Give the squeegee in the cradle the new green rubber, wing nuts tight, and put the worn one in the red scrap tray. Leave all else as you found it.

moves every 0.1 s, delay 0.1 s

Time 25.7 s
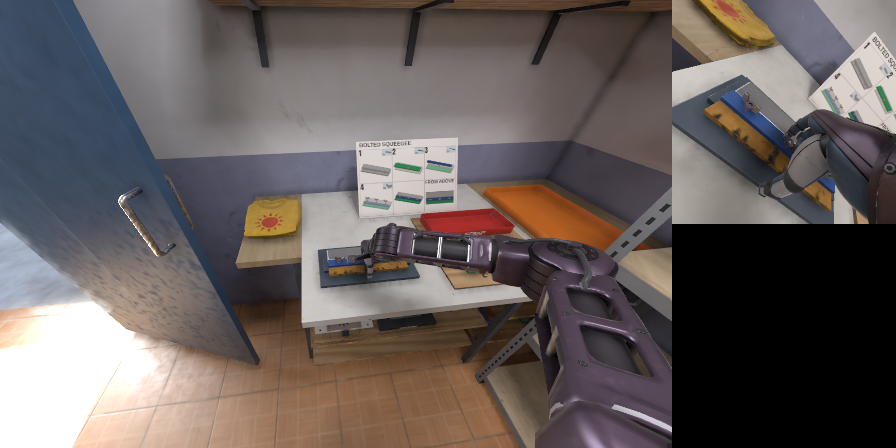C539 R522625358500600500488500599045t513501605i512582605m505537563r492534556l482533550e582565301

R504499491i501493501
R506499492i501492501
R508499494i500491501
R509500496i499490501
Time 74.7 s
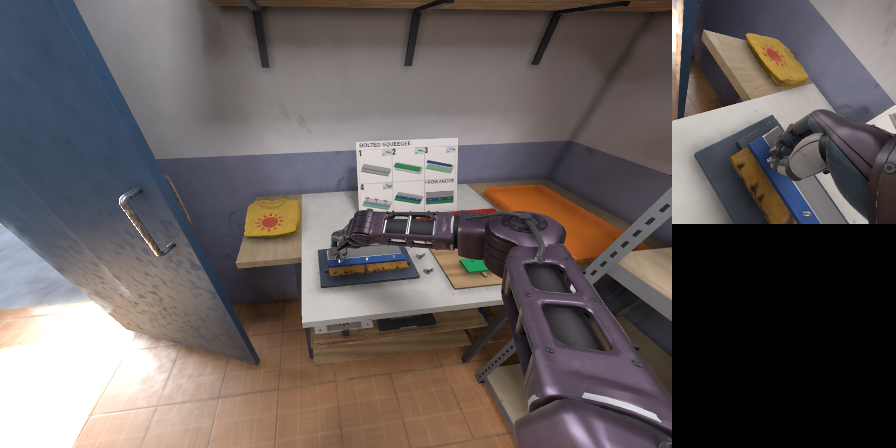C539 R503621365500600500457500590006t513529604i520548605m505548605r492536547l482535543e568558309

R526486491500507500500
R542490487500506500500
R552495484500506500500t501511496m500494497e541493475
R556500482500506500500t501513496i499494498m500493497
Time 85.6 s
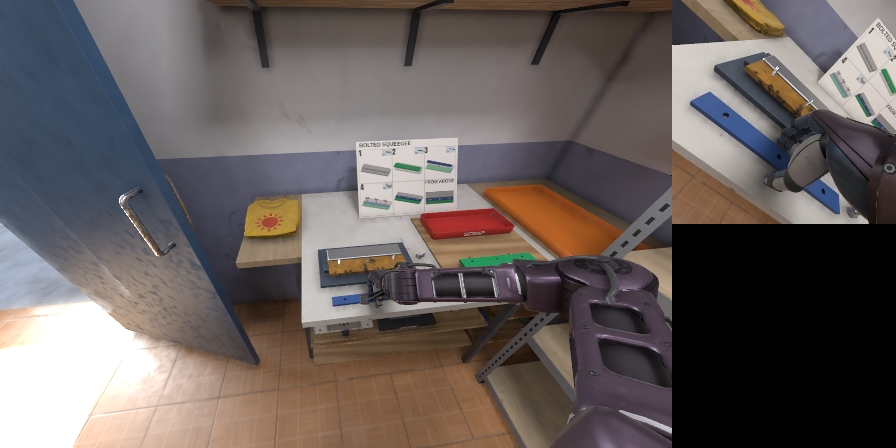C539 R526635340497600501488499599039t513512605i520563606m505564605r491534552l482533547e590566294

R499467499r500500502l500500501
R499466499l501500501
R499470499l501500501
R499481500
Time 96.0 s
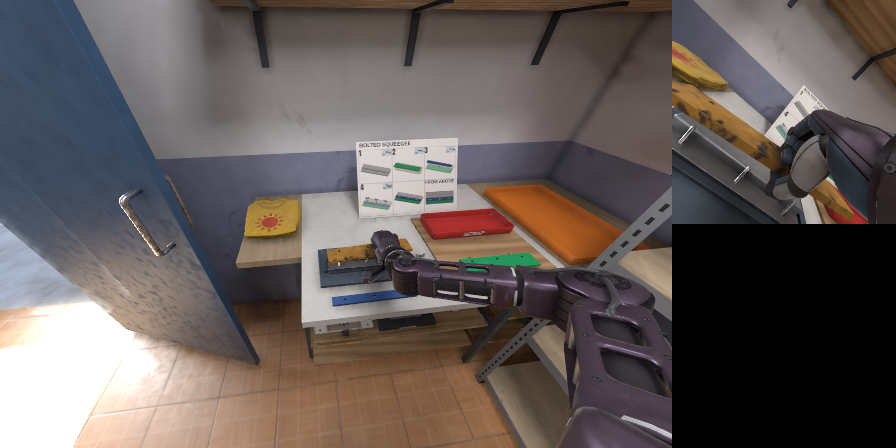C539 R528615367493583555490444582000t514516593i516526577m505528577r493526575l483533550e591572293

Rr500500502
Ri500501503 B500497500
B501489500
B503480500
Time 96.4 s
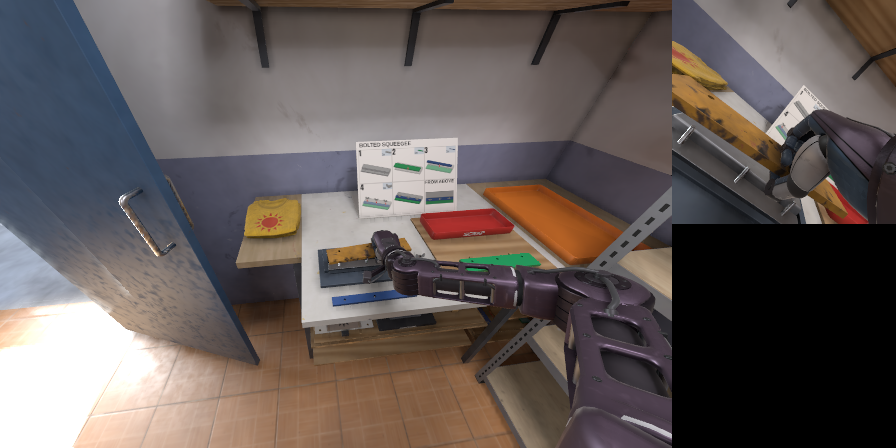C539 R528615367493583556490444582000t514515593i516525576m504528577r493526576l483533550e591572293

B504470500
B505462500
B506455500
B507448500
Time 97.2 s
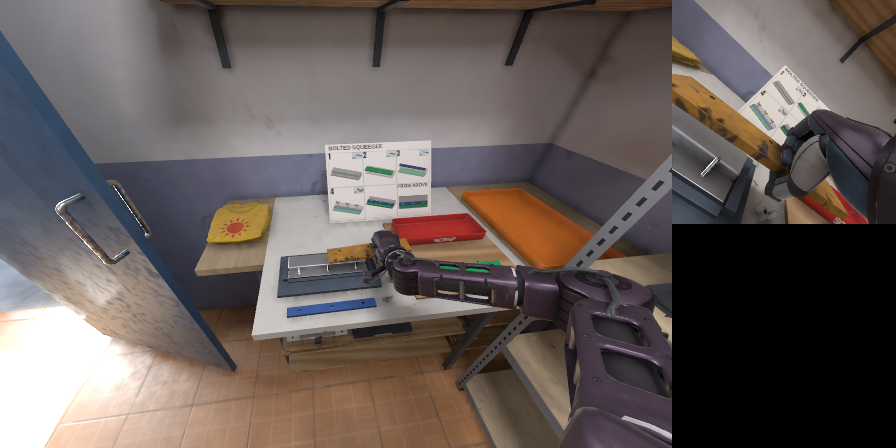C539 R528616367493583556490444582000t514515593i516525577m504528577r493526576l483533550e591572292

B508437500
B508439500
B508442500
B507448500
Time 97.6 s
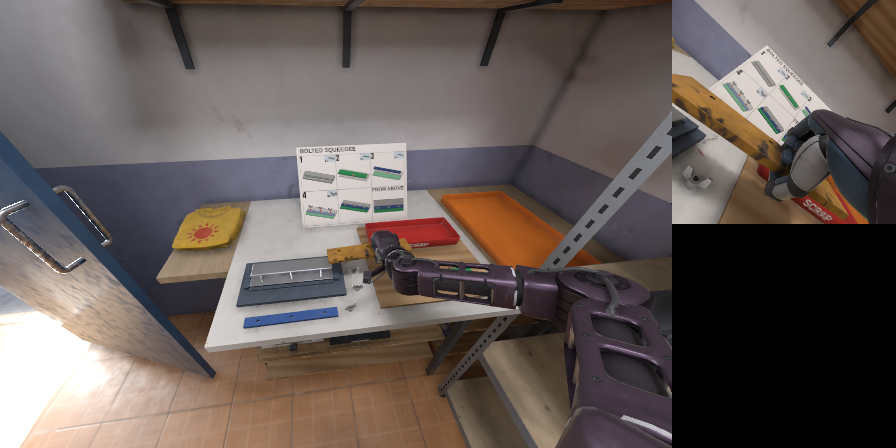C539 R528616367493583556490444582000t514515593i516525577m504528577r493526576l483533550e591572293

B506454499
B505461499
B504468500
B503477500
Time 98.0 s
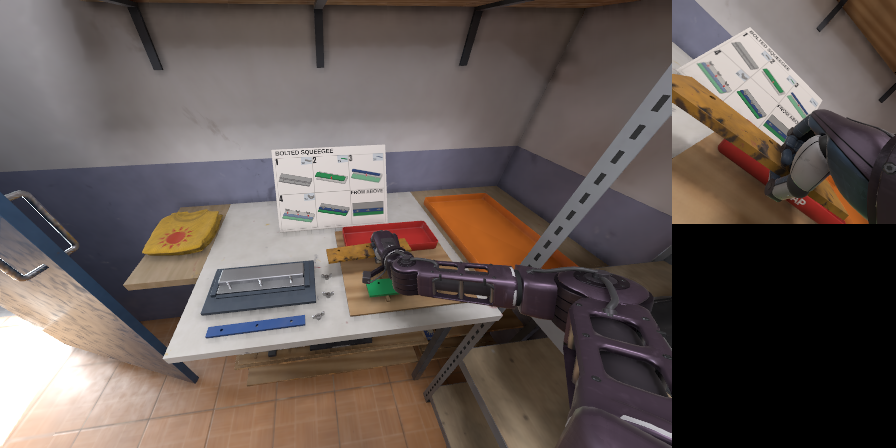C539 R527616367493583555490444582000t514515593i516525577m504528577r493526576l483533550e590572292

B502487500
hold
hold
hold
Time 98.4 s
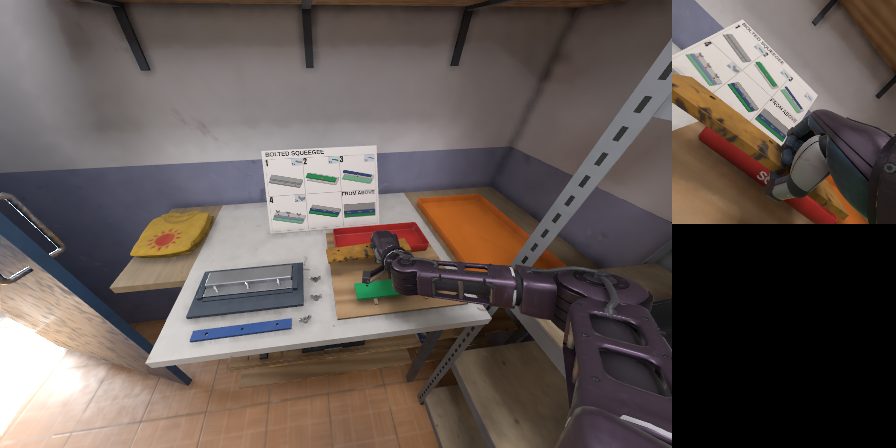C539 R527616367493583555490444582000t514515593i516525577m504528577r493526576l483533550e590572293

hold
hold
R504500510498500500500
R508501522497500499500
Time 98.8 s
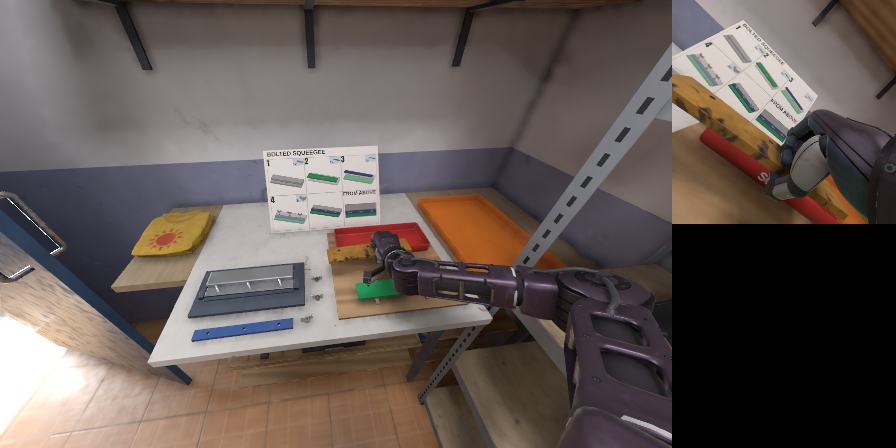C539 R528616367493583556490444582000t514515593i516525577m504528577r493526576l483533550e591572293

R513501534496501499500
R517503539495501500500
R518504542495501500500
R519505543495500499500e483493515
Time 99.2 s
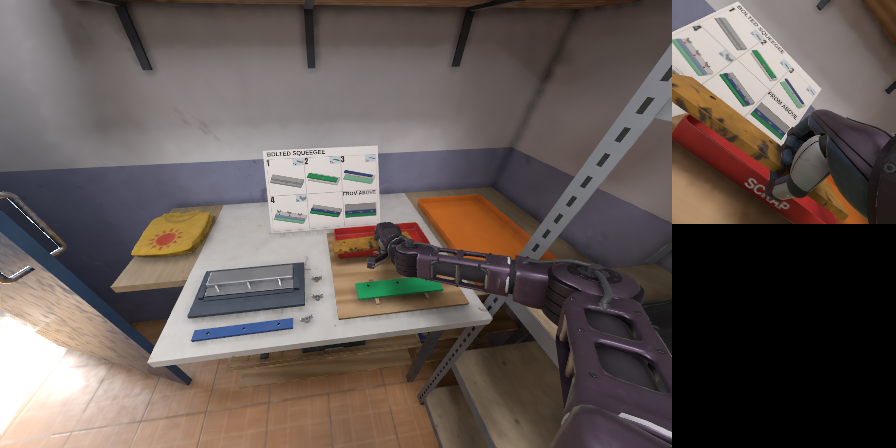C539 R533617379494586551491449585000t514515593i516525577m504528577r493526576l483533550e588570295

R518507542496500499500e478493518
R517508540496501499500
R513510532496501499500
R509512522495501499500
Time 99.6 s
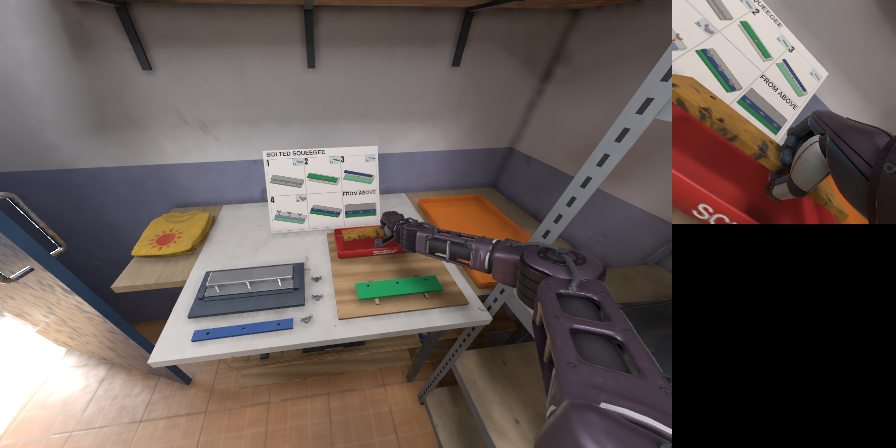C539 R540620395495589545491454588000t514515593i516525577m504528577r493526576l483533550e580568302

R504517511494501499500
R501521505493500499500
R498523501489500499500
R499518500488500499500
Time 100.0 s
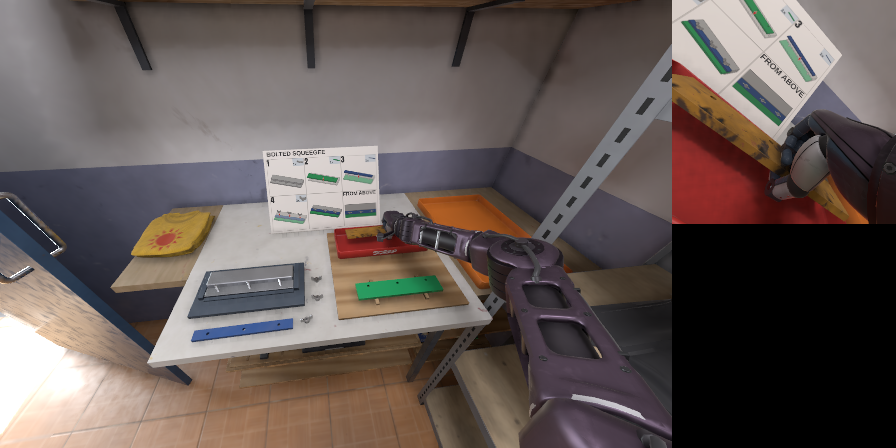C539 R543628401496592538491462592000t514515593i516525577m504528577r493526576l483533550e571569307

R499510501492501499500
R500505500
hold
hold
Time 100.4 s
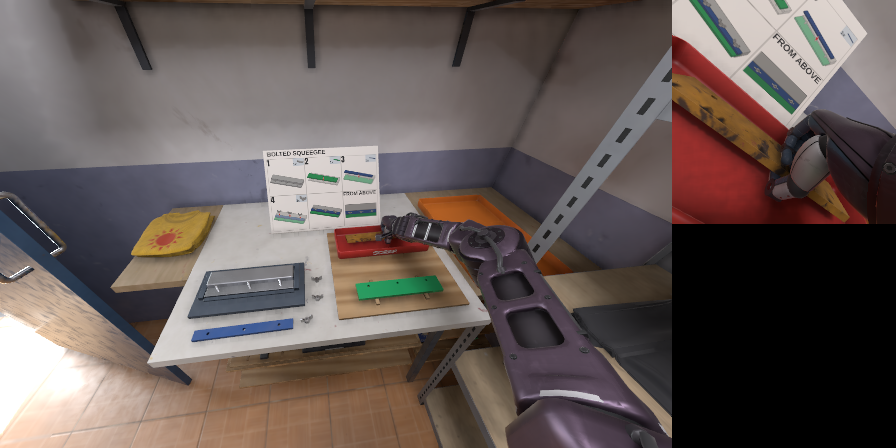C539 R543633402497596528491472596000t514515593i516525577m504528577r493526577l483533550e563566310

R499500498i500501502r499501498
Ri500502503
Ri500503505r499501498
Ri500501498m500497493r500496493
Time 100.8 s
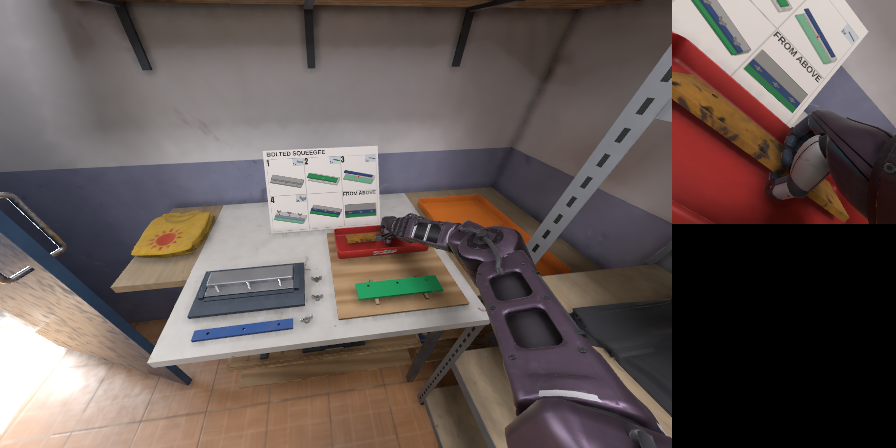C539 R543634402497596527491472596000t514516593i516525576m504528577r492527575l483533550e563567310

Ri500500497m501497492r501497493
Rm501497492r501497493
Ri500500499m501498492r501500495
Rm500498493r500500496
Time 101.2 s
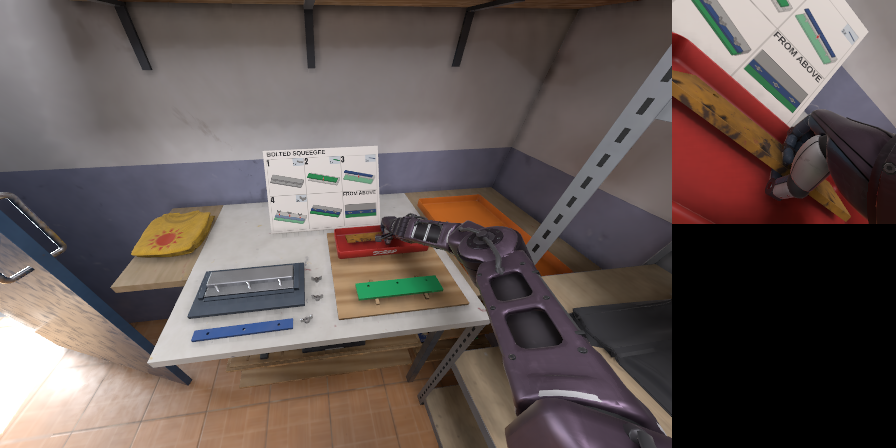C539 R543634402497596527491472596000t514517592i516526574m505525570r493524568l483533550e563567310

Rt500501499i500501500m500499495r500501497
hold
hold
hold
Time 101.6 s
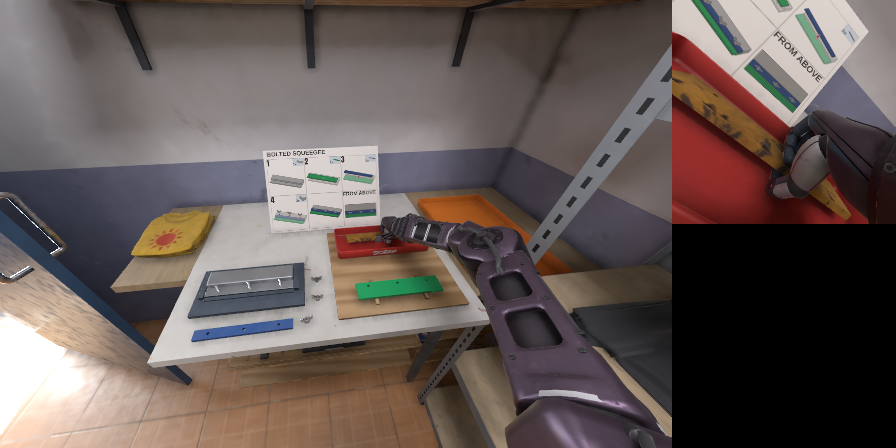C539 R543634402497596527491472596000t514517591i516527573m505523563r493524563l483533550e563567310

hold
hold
hold
R499498498
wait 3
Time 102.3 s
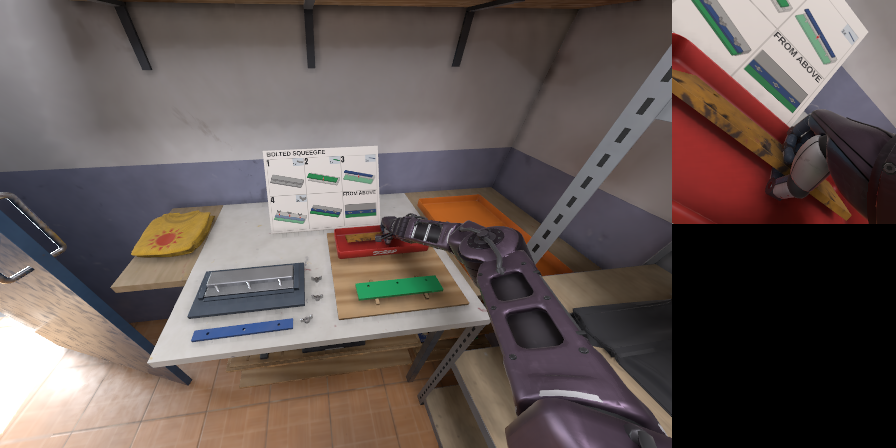C539 R543634402497596527491472596000t514517591i516527573m505524563r493524563l483533550e563567310

R500499494497500499500
R500500489494500499500
R501501485493500499500e508491498
R501500484494500499500e512495497
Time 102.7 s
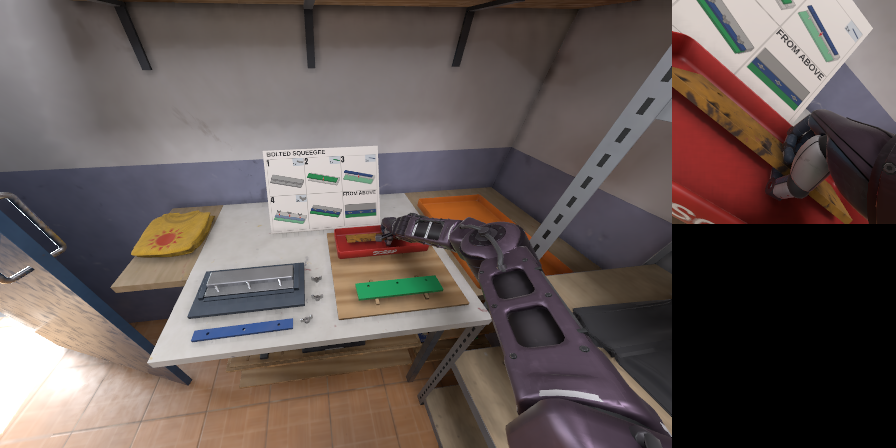C539 R543634399498597523491477597000t514517591i516527573m505524563r493524563l483533550e563565310

R501500485
R500497488498499500500
R501495492496500500500
R500491495493500499500e499489500
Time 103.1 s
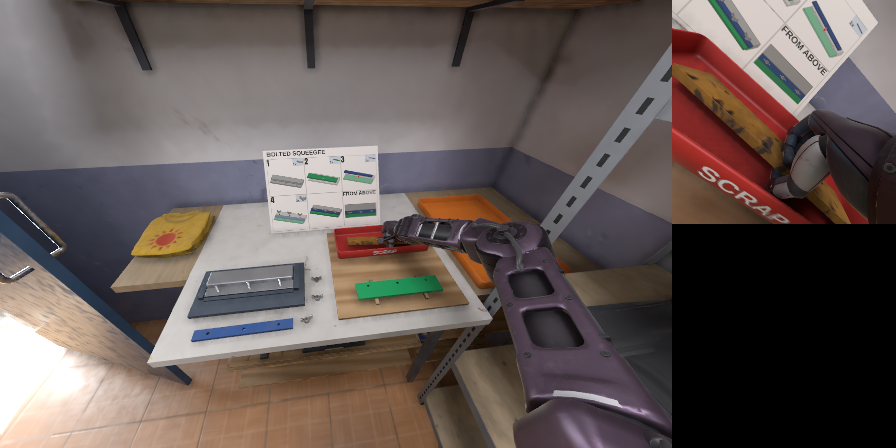C539 R544634395498598518490482598000t514517591i516527573m505524563r493524563l483533550e568563309

R499483496492500499500e500489501
R498475497493500499500e505490498
R499470497495500500500
R499472495497499500500
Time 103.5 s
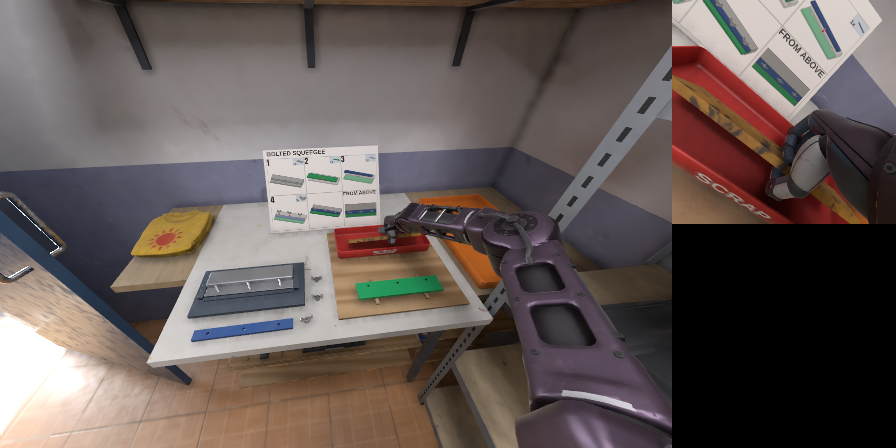C539 R544627393499600509490491599000t514517591i516527573m505524563r493524563l483533550e568558309

R498478484498499500500
R497486470498499499500e525486488
R497490455497499499500e534487481
R496492445
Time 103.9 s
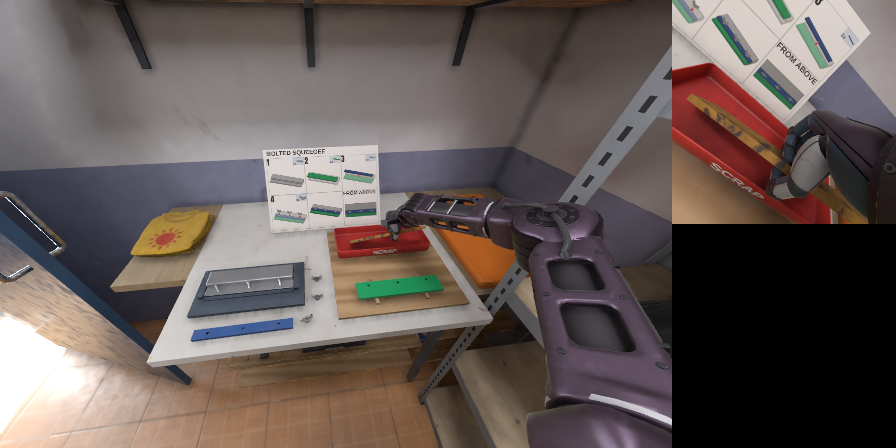C539 R544620386500600506489494599000t513517591i516527573m505524563r493524563l483533550e575553306

R495495439498499500500
R494497437498499500500
R494498438497499500500
R495499440497499500500e527499474
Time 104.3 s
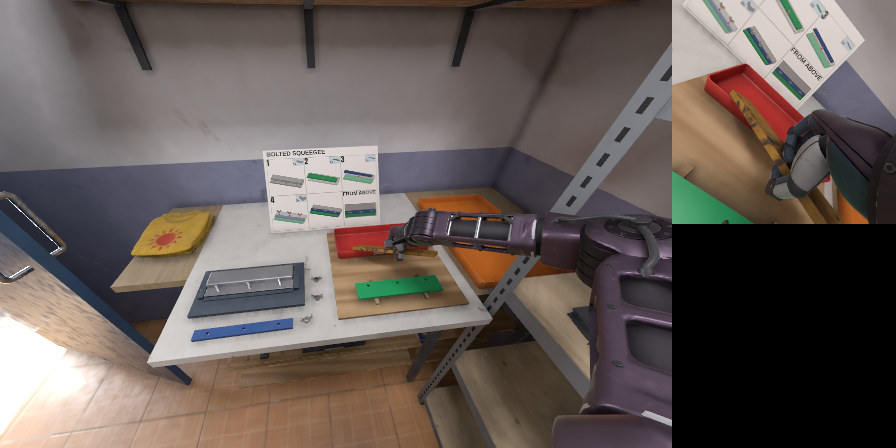C539 R542618363500600504488496599000t514517591i516527573m505524563r493524563l483533550e589550296

R496502450497499500500e518500481
R497504462497499500500r500501497e514501485
R497503480i500500499e506502493
Re503499497
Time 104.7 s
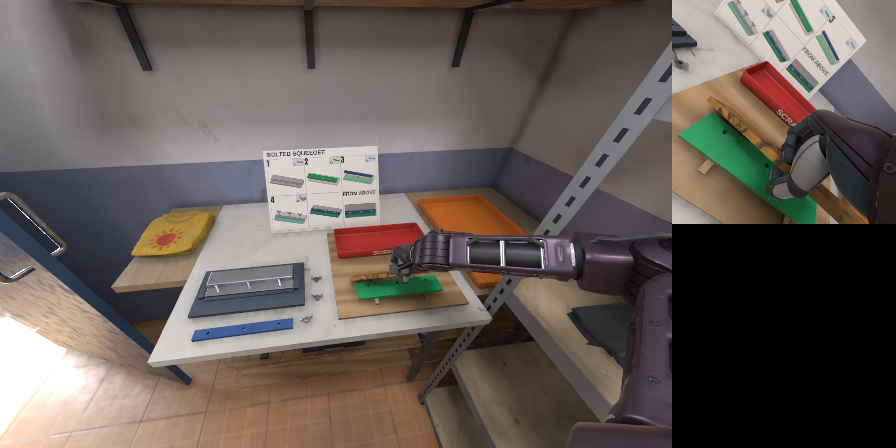C539 R541619346500600501487499599000t514517591i516527573m505524563r493525562l483533550e597551288

R499500499r500501497
R499500499i500500499
Rr499501498
hold
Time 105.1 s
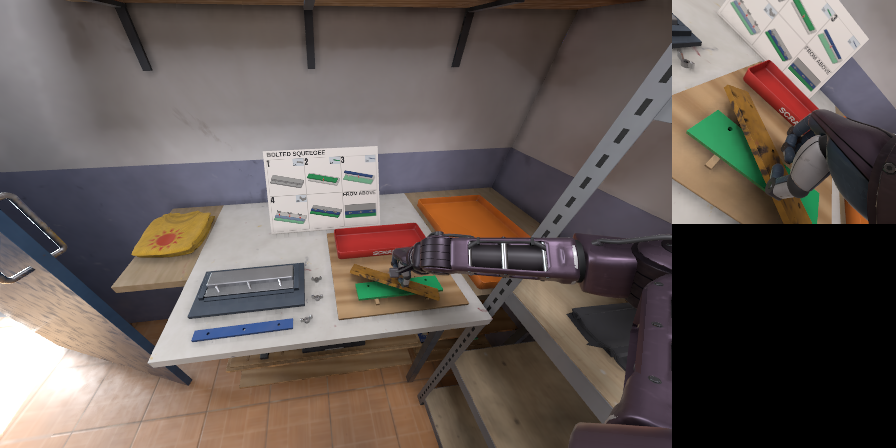C539 R541620345500600500487500599000t514518591i516527572m505524562r493526558l483533550e597551288

Rr500501500
hold
Ri500501502
Rt500496506i501506516m500501505r500500503
Rt501487512i502524531m499518530r499503519l501498510
Rt502479513i502553531m498540541r497528541l499506531
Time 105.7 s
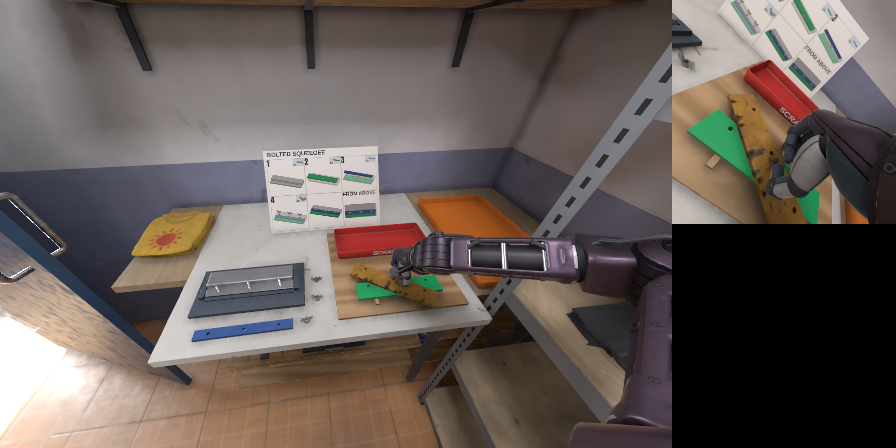C539 R541620345500600500487500599000t514517592i516528576m505524563r493527559l483533550e597551288

Rt499477507i501552516m499562533r497549540l495532540
Rt499485501r498558523l491553526
Rt498493499i499515496m500528502l495545507
Rt499497499m500510499r500517499l499524496
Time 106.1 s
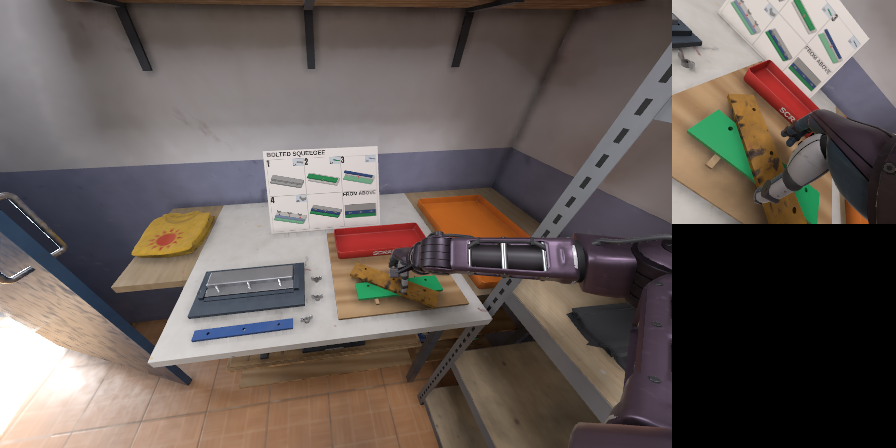C539 R541620345500600500487500599075t514493604i518581607m504579606r489571604l478560592e597551288

Rr500506498l501508496
R499500500500502500500t499509501i500497500m500495500r500492499l500497502
R498502501500508500500i500496500m500490500r500490499l500496502
R496504503500514500500t500508501i500497500m500495500r500496500l500496502
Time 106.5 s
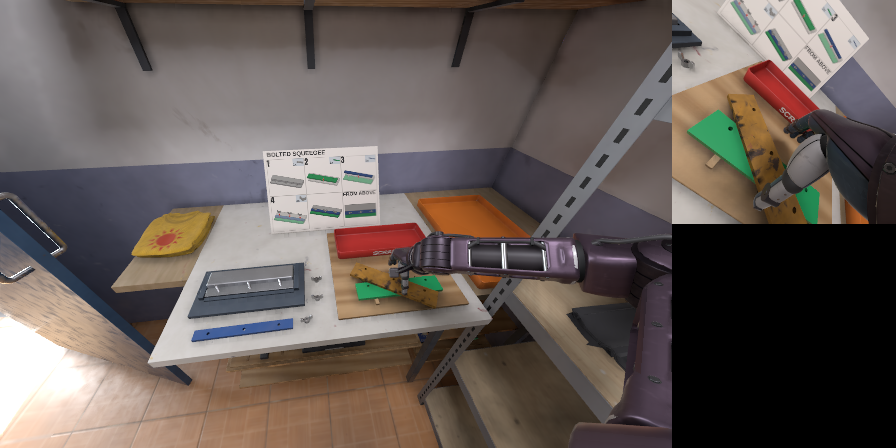C539 R541620345500600500487500599081t513492604i517586605m504588605r489587602l477583588e597551288

R495505504500517500500i500501499m500495500r500497500
R495506504500518500500t500501500
R496507504501518499500i500504499
R496508503501518499500t500506501
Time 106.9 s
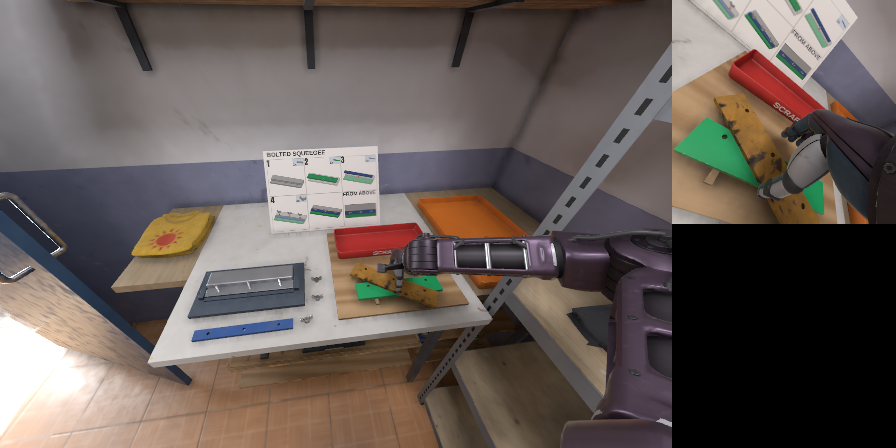C539 R540622346499600499508501600067t513500605i517579607m504579605r489579602l477579590e593552292

R497508502500518499500t500501500i501506498
R497508501500518500500i501502499e486504512
R498507500500517500500i500501499e485502512
R499506500500515500500i500501499
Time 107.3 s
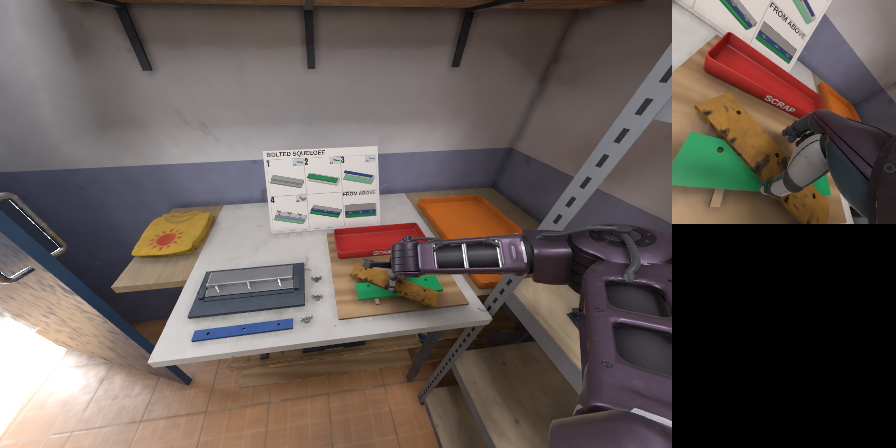C539 R539625348500600500532500595065t513502605i518581607m504579605r489579602l477579590e588554297

R499508499t500499500
R499510499500503500500i500503498
R500508499t500503500i500506498m500499500
R499504499t501514500i500501500m500496500
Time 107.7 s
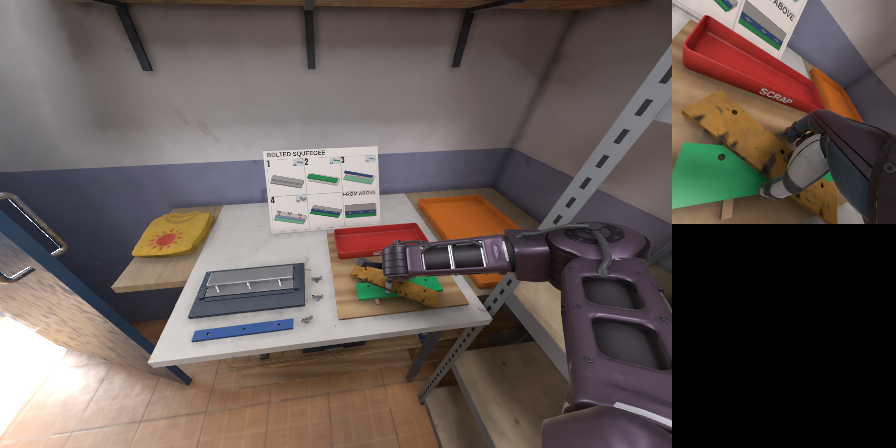C539 R538629348500600500545501589066t512501605i517579607m504579605r489579602l477579590e584556300

R499501499t501524499i500495501m500494500
Rt500496500i500503499m500501500
Ri500504498
hold
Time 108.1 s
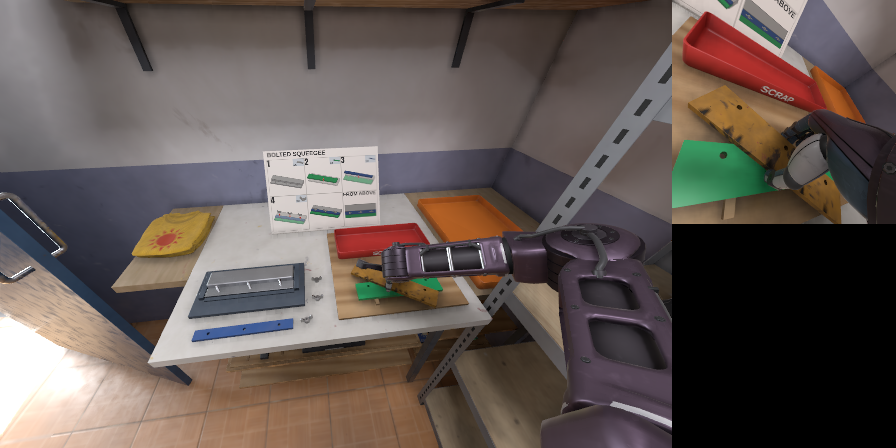C539 R538630348500600500545500590049t513514605i517577608m504575606r489579602l477579590e584557300

hold
hold
Rt500498500r500495500l500496502
Rt500505500i500505499m500498500r500499500l500499500
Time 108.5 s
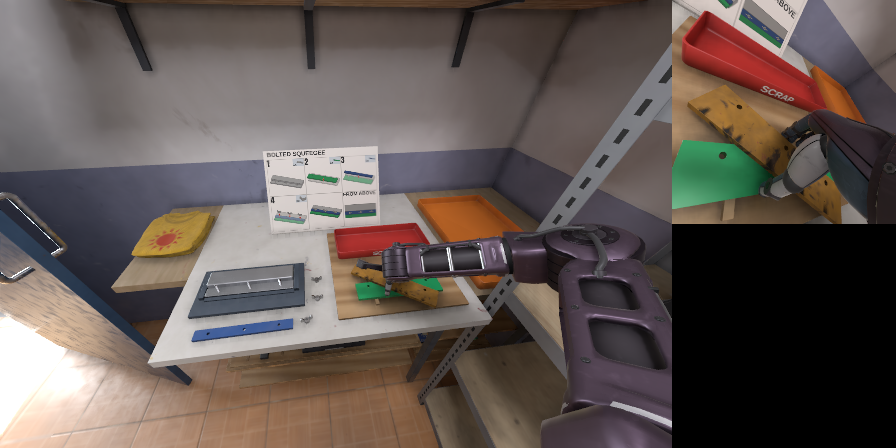C539 R539630348500600500545500590065t513501605i517579607m504578605r489578602l477579590e584557300

Rt500501500i501506498r500498500l500499501
Rt500503500i501503499m500495500r500495500l500493501
Rt500503500i500501499m500495500r500495500l500492501
Ri500501499m500495500r500495500l500495500
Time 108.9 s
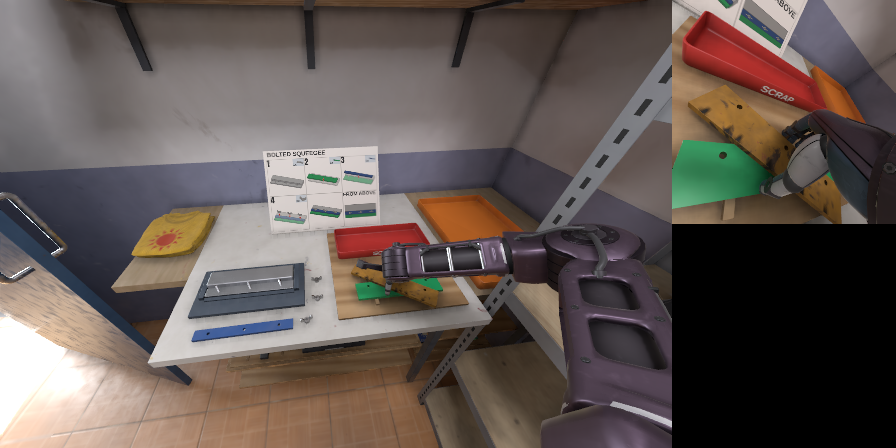C539 R538630348500600500544500590062t513503605i518581607m504575605r489574602l477572592e584557300

Rm500495500r500501500l499501499
Rt500503500m500495500l499503498
Ri500508498m500495500l499503498
Rt500503500m500495500l499503498
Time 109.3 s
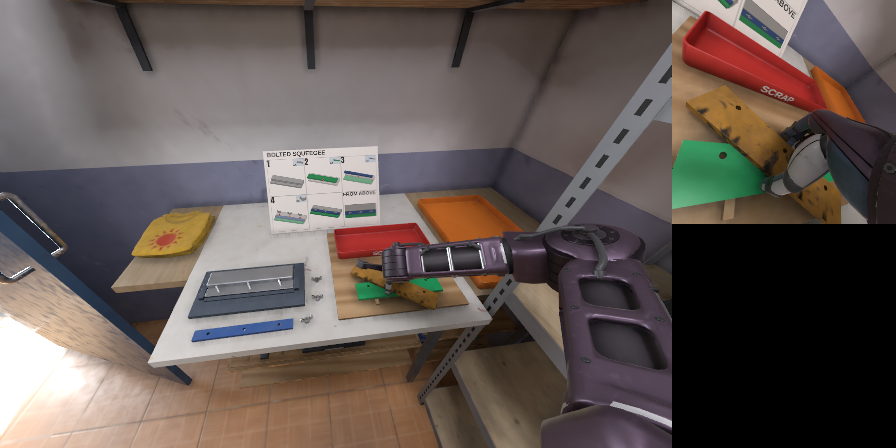C539 R538630348500600500544501590056t513506605i517579607m504569606r489573602l478568594e584557300

Rt500503500m500495500l499503498
Rm500499499l499508498
Rt500505500i500498501m500498499r500499500
Rt501515499i500492502m500496499r500498500l500506498
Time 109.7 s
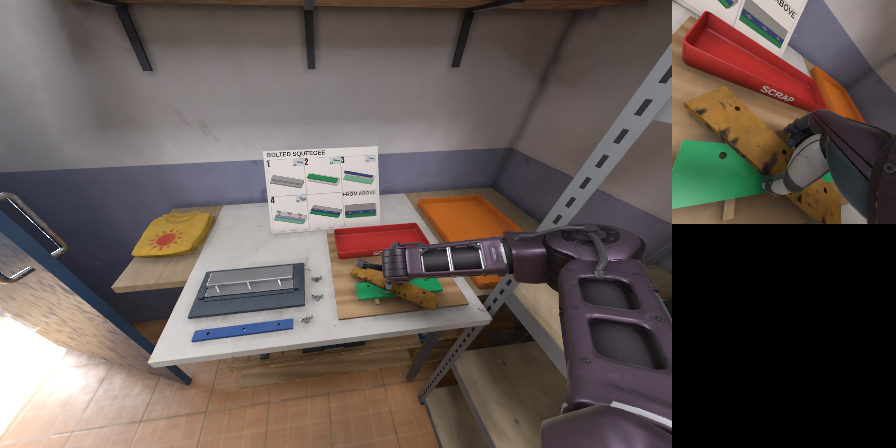C539 R538630348500600500544501590058t513507605i517587605m504567605r489573602l477571593e584557300

Rt501524497i500488503m500493499r500497500
Rt501523496i500489502m500492498r500497500
R499499500i500491501m500487497r500497500l499501500
R499496500i500494500m500483496r500497500
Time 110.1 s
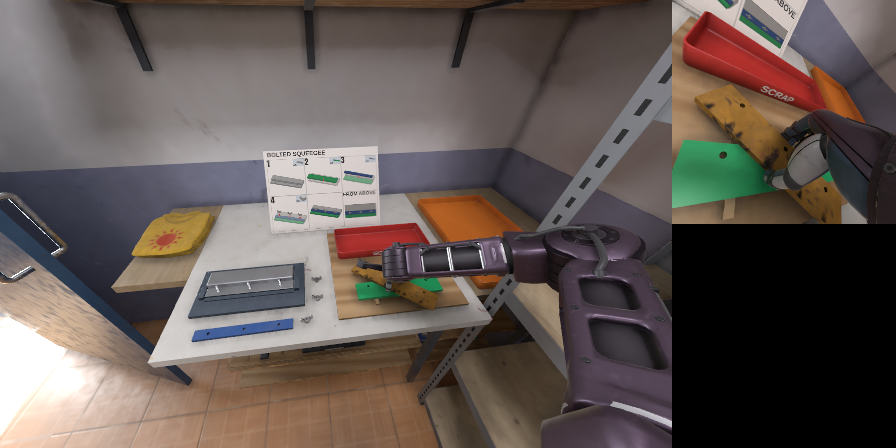C539 R539630348500600500544501590046t514514605i517575608m503571606r489571602l478572592e584557300

R499489499t499518496m501480496r500495500
R499480499e500483499
R499473499t498520496m501482496e499477499
R499471499e501476497
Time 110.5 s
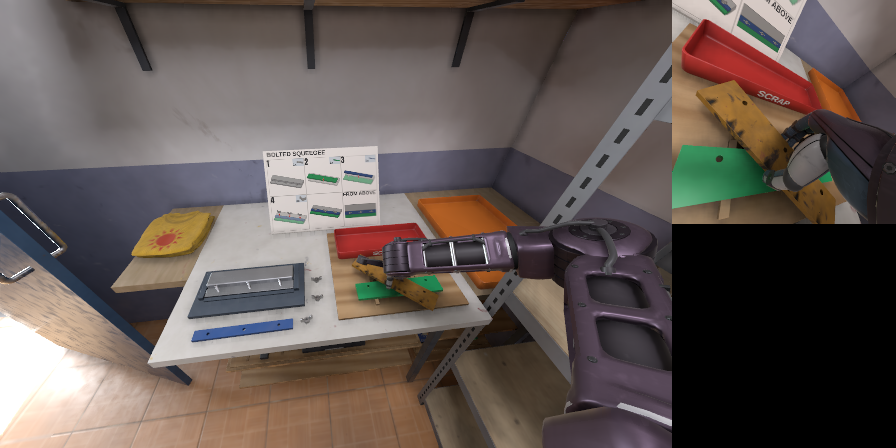C539 R538625348500600500545500590045t514513605i517572608m503569606r489568602l476574592e584554300

R499476499t498521495r500497499e501482497
R499485499
hold
R499499499
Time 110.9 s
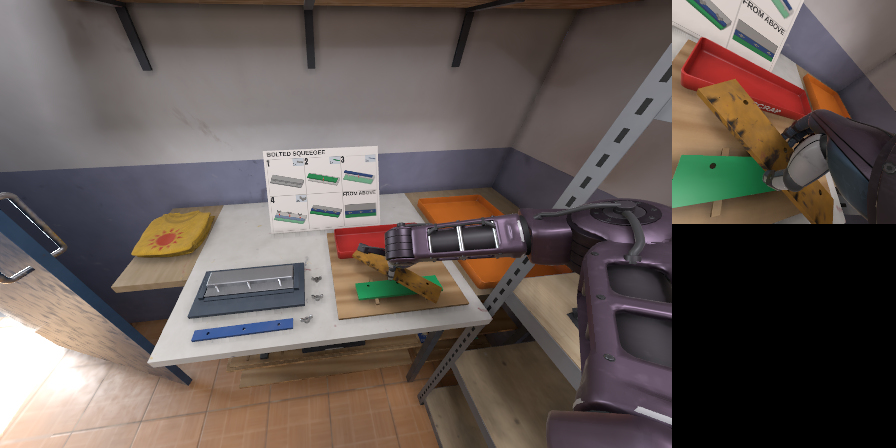C539 R538617348500600500545500590045t514513605i517572608m503569606r489567602l476574592e585547299

hold
Rt497521495m501482495r501500501
hold
R499498503500498499500
